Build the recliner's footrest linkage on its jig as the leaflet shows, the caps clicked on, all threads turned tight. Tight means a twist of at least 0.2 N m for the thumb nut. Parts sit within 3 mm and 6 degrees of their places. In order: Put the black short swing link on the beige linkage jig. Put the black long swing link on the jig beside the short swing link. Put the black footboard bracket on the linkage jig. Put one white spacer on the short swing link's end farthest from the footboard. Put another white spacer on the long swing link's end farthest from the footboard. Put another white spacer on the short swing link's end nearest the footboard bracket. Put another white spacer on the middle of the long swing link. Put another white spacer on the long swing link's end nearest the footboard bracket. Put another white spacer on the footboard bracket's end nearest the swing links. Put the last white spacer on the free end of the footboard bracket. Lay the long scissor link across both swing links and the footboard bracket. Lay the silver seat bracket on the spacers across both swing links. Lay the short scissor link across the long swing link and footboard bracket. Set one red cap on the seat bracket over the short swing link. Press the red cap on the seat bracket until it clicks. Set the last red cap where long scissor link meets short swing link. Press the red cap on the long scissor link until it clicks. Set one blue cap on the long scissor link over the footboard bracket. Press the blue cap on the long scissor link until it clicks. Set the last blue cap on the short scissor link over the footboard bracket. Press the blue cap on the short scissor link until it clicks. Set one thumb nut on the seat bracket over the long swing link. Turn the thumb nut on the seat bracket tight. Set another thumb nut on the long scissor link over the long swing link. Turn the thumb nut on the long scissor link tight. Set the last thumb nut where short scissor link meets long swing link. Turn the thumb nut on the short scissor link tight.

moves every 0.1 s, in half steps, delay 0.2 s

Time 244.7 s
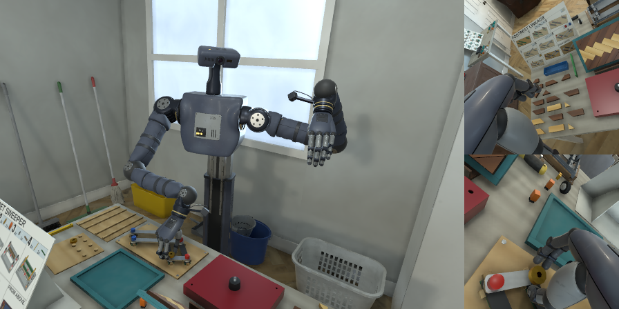C518 R452667463499600500445500417031t514524624i524570625m507569625r490541560l478540555e399614529 L564562451500600500527500596096t515512623i521394624m504394625r487393622l472396602e609567520

R468500540i499498500r500501503
R456502510i498494499m500498500r500500502l501500502
R462502464i498491499
R492500446i499497499r500500501l500500502e510484472
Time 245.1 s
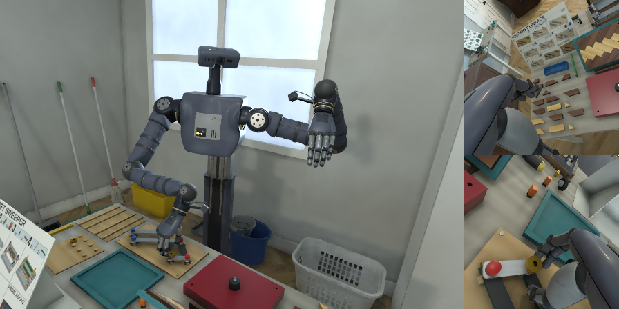C518 R447667467500600500445500416032t515524624i524571626m507570626r490541564l478540557e394615533 L564562451500600500527500596096t515512623i521394624m504394625r487393622l472396602e609567520

R528500460i500501500r500500501
R542500466i500501500
R544498466l501499501
R550496490t511508500
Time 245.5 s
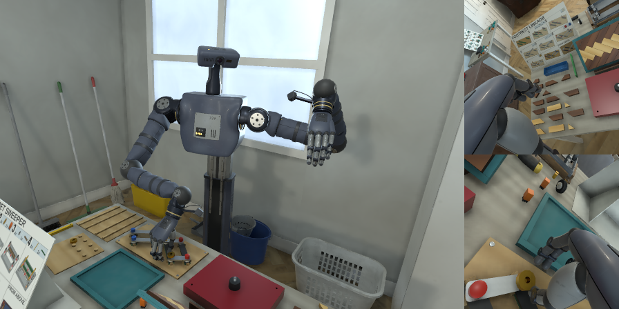C518 R449668459499600501445500416035t507520624i523569625m507570625r490540566l478540559e399613528 L564562451500600500528500596096t515512623i521394624m504394625r487393622l472396602e609567520

R554500524t509511499
R520502544t502504500
R468498544t499500500e456504526
R442500544e436500532
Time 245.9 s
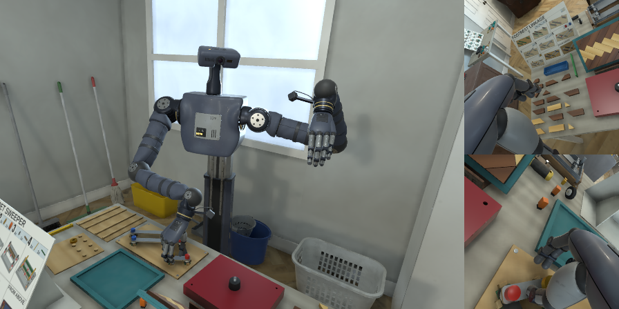C518 R460668460500600500445500416030t517525624i523569625m507570625r490540566l479539560e405615527 L565562450500600500527500596096t515512623i521394624m504394625r487393622l472396602e609567520

R436504548e438500536
R448504514m498492497
R462502464i499492499m499498499
R494500446i500498500
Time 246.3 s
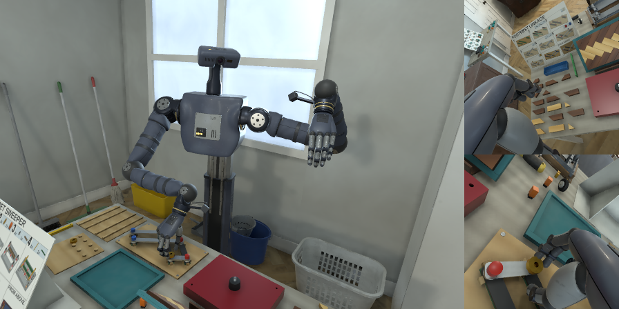C518 R448668468500600500445500416032t516524624i524573626m507570625r490540566l479539560e393615533 L564562451500600500527500596096t515512623i521394624m504394625r487393622l472396602e609567520

R530500458m500501501
R542500466i500501500
R544498466
R550498490t511508500e538498480
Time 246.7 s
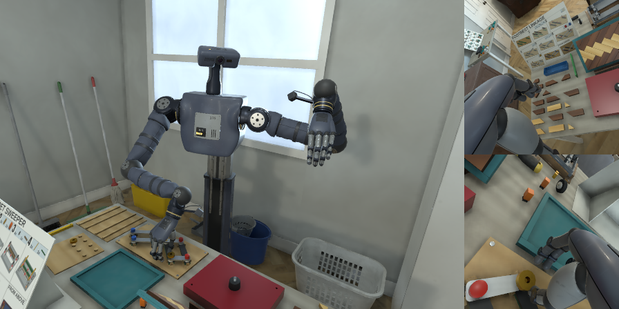C518 R449668459499600501445500416035t507520624i524569625m506569625r490540566l479539560e399613528 L564562451500600500528500596096t515512623i521394624m504394625r487393622l472396602e609567520

R554500524t508511500
R520500544t502504500
R470498544t499500500
R442500544
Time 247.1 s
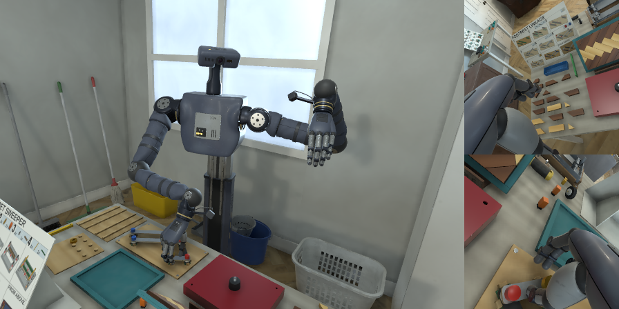C518 R459668461499600500445500416030t517525624i524570625m506570625r490540566l479539560e404615527 L565562450500600500527500596096t515512623i521394624m504394625r487393622l472396602e609567520

R436504548t498499500
R448504514m499492498e456492516 L496498502
R462502464i498492499m500498499e482482488
R494500446i500498500 L504500500
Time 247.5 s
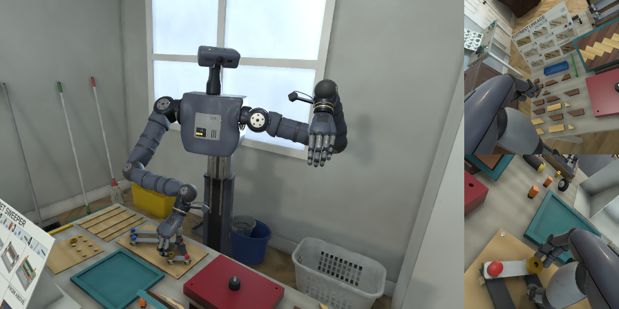C518 R448668468500600500445500416033t515524624i524573626m506570626r490540566l479539560e393615533 L564562451500600500527500596096t515512623i521394624m504394625r487393622l472396602e609567520

R530500458m501501500
R542500466
R544498466t506502500
R550498490t511508500
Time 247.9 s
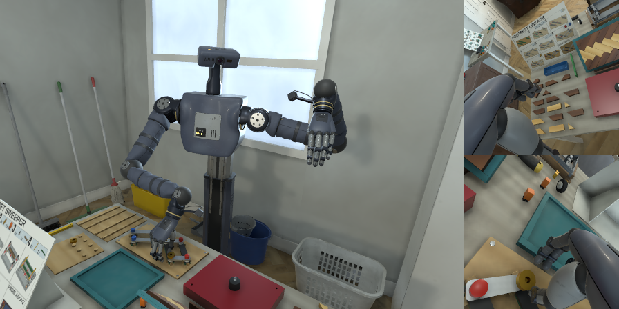C518 R450668459499600501445500416037t506517624i524570625m507569625r490540566l479539560e399613528 L564562451500600500528500596096t515512623i521394624m504394625r487393622l472396602e609567520

R554500524t509511499e530508498
R520502544t503504500
R468498544t499500500
R442500544
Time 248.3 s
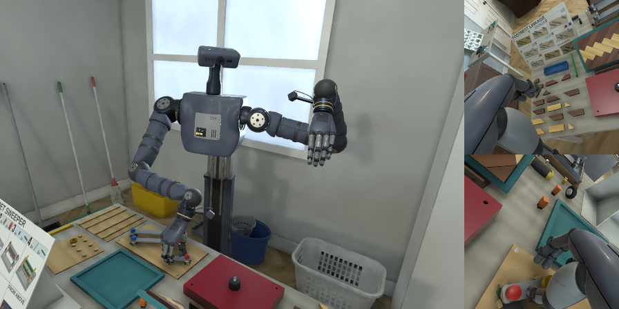C518 R459668461499600500445500416029t517525624i524570625m507569625r490540566l479539560e404614527 L565562450500600500527500596096t515512623i521394624m504394625r487393622l472396602e609567520

R436504548
R448502514m498492498e458494516
R462502464i498492499m499498500e482484490
R478498454e498484484
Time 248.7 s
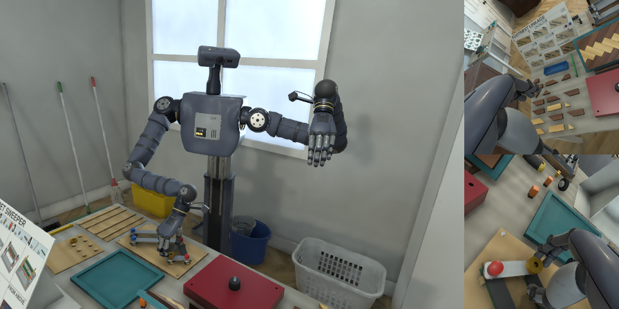C518 R447668468500600500445500416031t515524624i524571626m507569625r490540566l479539560e393615533 L564562451500600500528500596096t515512623i521394624m504394625r487393622l472396602e609567520

R494500478i499500500m500501500e500494492
R498500496i500501500m500501500
hold
hold
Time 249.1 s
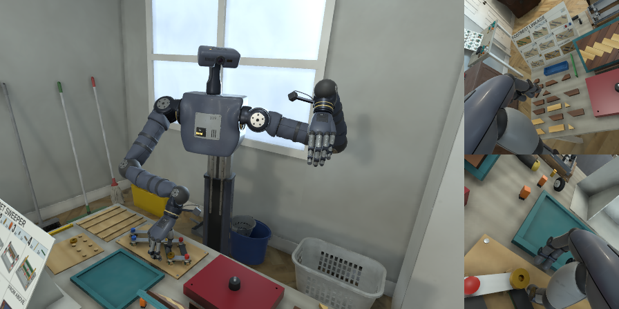C518 R444668461499600500445500416030t515524624i523569625m506569625r490540566l479539560e393613531 L565562450500600500527500596096t515512623i521394624m504394625r487393622l472396602e609567520

hold
R522502490
R540502480498502498500
R544500472
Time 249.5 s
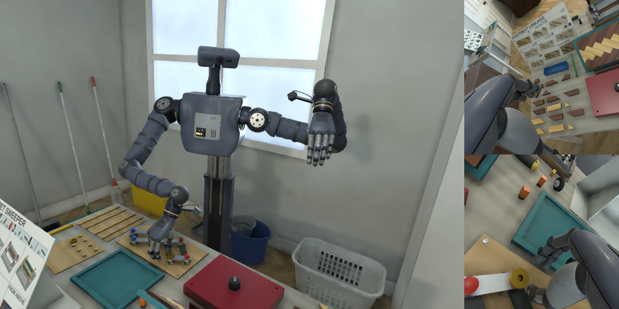C518 R444668461499600500445500417031t515524624i523570625m506570625r490540566l479539560e394613530 L564562451500600500527500596096t515512623i521394624m504394625r487393622l472396602e609567520

R546498470
R554498494t511507500
R550500528500500500500t508509500e526508500
R510500546t501502500e488508516
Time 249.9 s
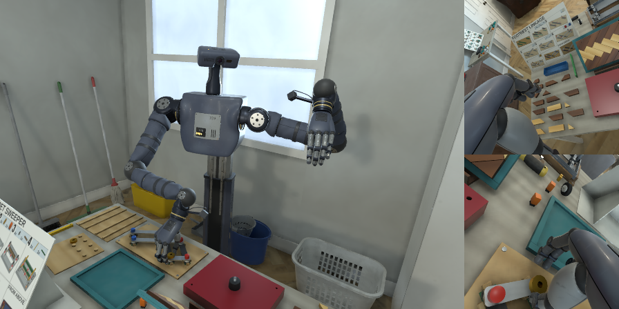C518 R456668457500600499444500417033t515522624i524570625m506570625r490540566l479539560e404614526 L564562451500600500527500596096t515512623i521394624m504394625r487393622l472396602e609567520

R462498544e454504528
R440502546t498499500e440502536
R436504546m498490498e442502536
R448504506i498492499m499492498e464494514 L496498504
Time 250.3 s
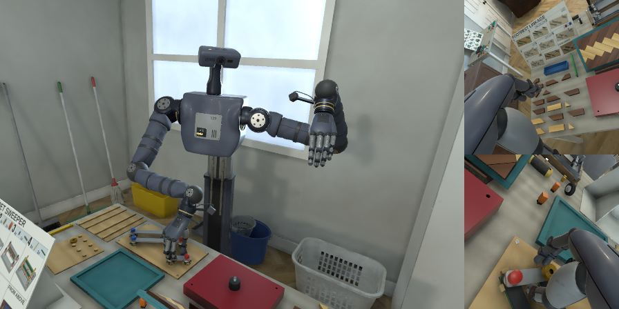C518 R453667466501600499445499416037t516524624i525577626m507576626r490540566l479539560e397615531 L565562450500600500527500596096t515512623i521394624m504394625r487393622l472396602e609567520

R466500458i499492499m500498500e490486488
R502500446i500498500m500501500e520488472
R534502460 L504504496
R542500468i500501500
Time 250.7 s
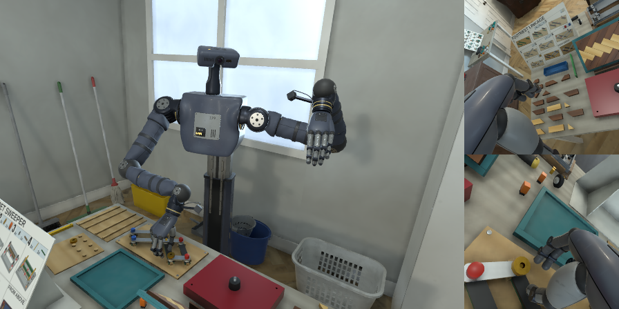C518 R445668463501600499444500417029t516524624i524569625m506569625r490540566l479539560e394613530 L564562451500600500528500596096t515512623i521394624m504394625r487393622l472396602e609567520

R544498470
R550498496t509508500
R550500530t506508499
R510502546t501502500
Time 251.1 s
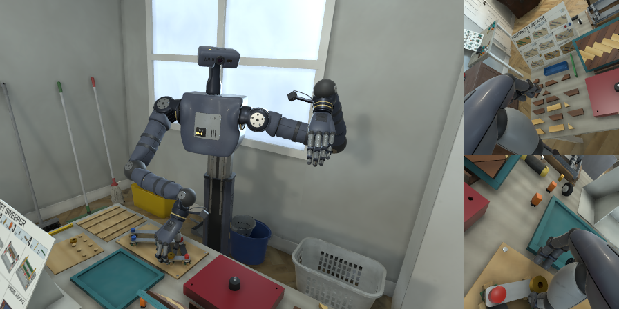C518 R456668458501600500445500417032t515523625i524570625m506570625r490540566l479539560e404614526 L564562451500600500527500596096t515512623i521394624m504394625r487393622l472396602e609567520

R462500544t499499500e452504526
R438500544e436498530
R436504544m498490498e440498534
R448504506i498493499m499491498e464492514 L494496504
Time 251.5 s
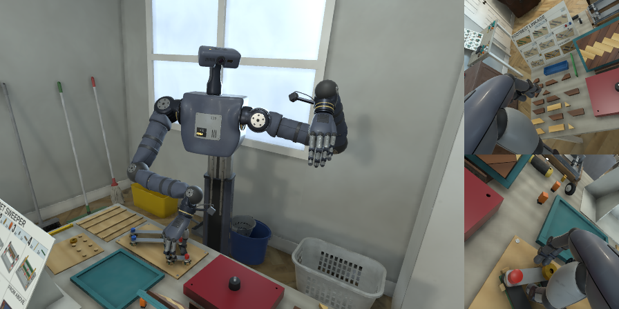C518 R453667466501600499445499416037t516524624i526576626m507576626r490540566l479539560e397615531 L565562451500600500527500596096t515512623i521394624m504394625r487393622l472396602e609567520

R466500460i498492499m500498500
R502500448i500498500m500501500 L506502498
R534502460
R542500466i500501500
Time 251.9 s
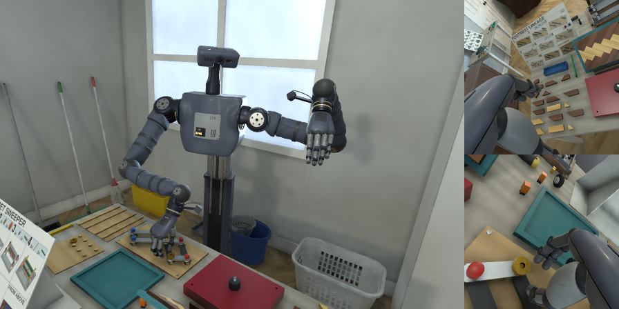C518 R445668463501600499444500417030t515524624i523569625m506568625r490540566l479539560e394613530 L564562451500600500528500596096t515512623i521394624m504394625r487393622l472396602e609567520

R542496470t505504500i500501500 L498498502
R548496498t508509500
R548500532t504508499e526510500
R510502546t500502500e490508514
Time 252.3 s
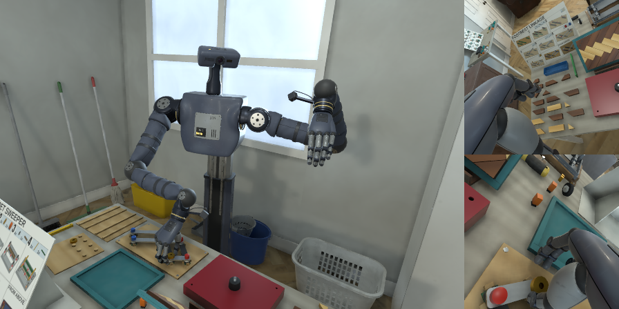C518 R454668457501600500445500417034t514521625i524570625m506570625r490540566l479539560e404614526 L564562451500600500527500596096t515512623i521394624m504394625r487393622l472396602e609567520

R464500544t499499500e454504526
R440502546
R436504544m498490498
R446504506i498492499m499491498
